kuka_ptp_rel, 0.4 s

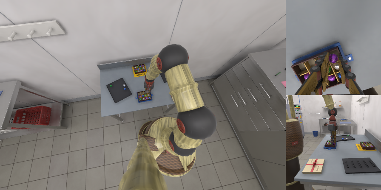R joints -31 22 46 93 1 19 26, 441 248 60, -1 0 -100, 8 -100 0, 23. Torso joints 414. Base. Camera 32 208 999, 35 8 -93, 24 -97 0

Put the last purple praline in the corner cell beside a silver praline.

PTP_REL {A1 0.05, A2 0.12, A3 0.14, A4 -0.03, A5 0.09, A6 -0.25, A7 -0.13}
GRIP(20.7)
